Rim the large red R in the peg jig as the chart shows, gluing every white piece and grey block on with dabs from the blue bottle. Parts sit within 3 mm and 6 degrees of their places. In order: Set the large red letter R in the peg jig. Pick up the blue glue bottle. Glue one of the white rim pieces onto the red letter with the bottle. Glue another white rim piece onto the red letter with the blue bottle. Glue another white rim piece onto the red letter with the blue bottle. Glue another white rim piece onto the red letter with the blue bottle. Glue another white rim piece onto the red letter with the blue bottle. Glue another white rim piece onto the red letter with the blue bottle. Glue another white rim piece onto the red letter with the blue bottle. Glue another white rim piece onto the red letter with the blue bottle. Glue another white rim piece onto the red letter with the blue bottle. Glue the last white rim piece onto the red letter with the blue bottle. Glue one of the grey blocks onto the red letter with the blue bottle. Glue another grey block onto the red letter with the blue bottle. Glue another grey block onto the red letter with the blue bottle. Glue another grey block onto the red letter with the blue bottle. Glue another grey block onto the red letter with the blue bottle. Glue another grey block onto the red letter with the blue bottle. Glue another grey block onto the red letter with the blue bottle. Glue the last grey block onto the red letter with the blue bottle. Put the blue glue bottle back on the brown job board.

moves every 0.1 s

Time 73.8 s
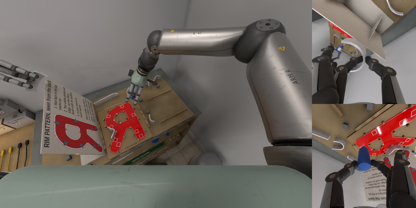C555 R469616355455589500500500400029t500477644i523584643m500523646r477577645e566535322 L367578340551584521421535550000t500511645i523422645m500493647r477422645e366513254 E500555

L559512518481469494500
L557525510483473499500
L554536501486477503500
L549544492488482506500
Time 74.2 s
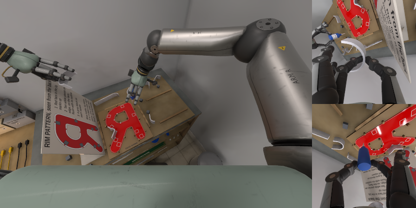C555 R469616355455589500500499400029t500477644i523584643m500523646r477577645e566535321 L391588345545588518411545504000t500511645i523422645m500493647r477422645e363521255 E500555

L544549486490486507500
L540551484492488508500
L540552483492488509500
L540552483492487509500
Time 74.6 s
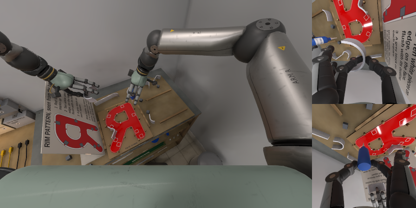C555 R469616355455589500500500400029t500477644i523584643m500523646r477577645e566535322 L409610339530595512407532479000t500511645i523422645m500493647r477422645e364523261 E500555

L540550484493487509500e515498538
L539550483494488510500e522498546
L538549484495488510500
L533541486496490508500
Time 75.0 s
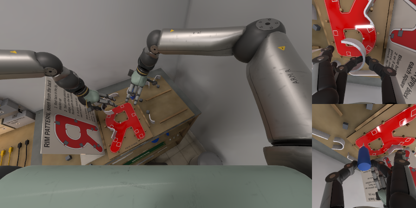C555 R469616355455589500500499400029t500477644i523584643m500523646r477577645e566535321 L425632333513599506410515460000t500511645i523422645m500493647r477422645e373522280 E500555

L525530489497492505500
R501499498 L515518492498495503500
hold
L501500498
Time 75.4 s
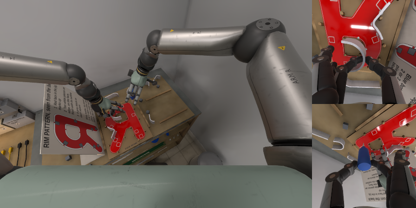C555 R469616355455589500500499400029t500477644i523584643m500523646r477577645e566535321 L432641329507600503413508452000t500511645i523422645m500493647r477422645e380523290 E500555

hold
hold
hold
hold
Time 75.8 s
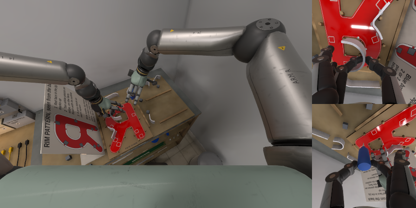C555 R469616355455589500500500400029t500477644i523584643m500523646r477577645e566535321 L432641330508600503413508452000t500511645i523422645m500493647r477422645e380523291 E500555

hold
L500499499
hold
L500499500
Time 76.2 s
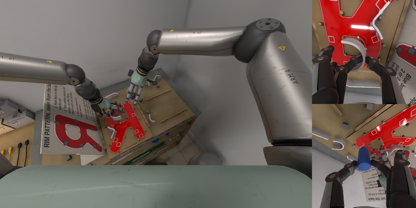C555 R469616355455589500500499400029t500477644i523584643m500523646r477577645e566535321 L431642330508600503413508452000t500511645i523422645m500493647r477422645e380523291 E500555

hold
hold
hold
L501506498501499500500
L501514497501499499500
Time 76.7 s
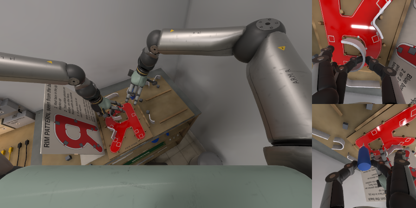C555 R469616355455589500500499400029t500477644i523584643m500523646r477577645e566535321 L431643330508600504413509452000t500511645i523422645m500493647r477422645e380524291 E500555

L501517498501499498500
L502517499e504508508
L501514499e508503510
L501511499e508501509
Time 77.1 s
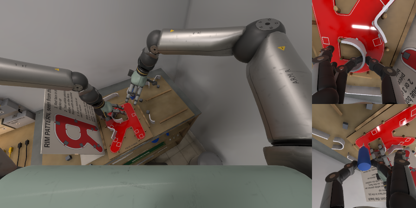C555 R469616355455589500500500400029t500477644i523584643m500523646r477577645e566535321 L432651330510599504413511451000t500511645i523422645m500493647r477422645e381527293 E500555

L501508499e505502506
L501506498
hold
hold
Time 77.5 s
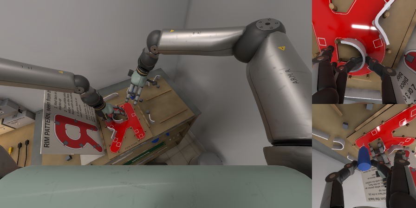C555 R469616355455589500500499400029t500477644i523584643m500523646r477577645e566535321 L431653330510599505413511451000t500511644i523422645m500493647r477422645e382528295 E500555

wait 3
L501500499t500497499m500506498
L501501499t500499500m500501500
Lt500501500m500499500
Lt500501500
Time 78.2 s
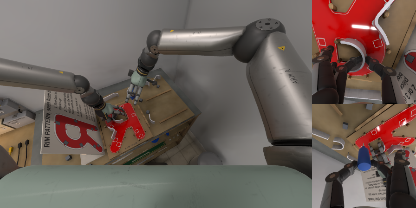C555 R469616355455589500500500400029t500477644i523584643m500523646r477577645e566535321 L431654330510599505413511451003t500511645i523422645m500491647r477422645e382528295 E500555

Lt500502500m500499500
hold
L501498499t500506500i500498499m500495500r500498499
L501495499t500507500i500487493m500492499r500487493
L501485499i500482489r500486492
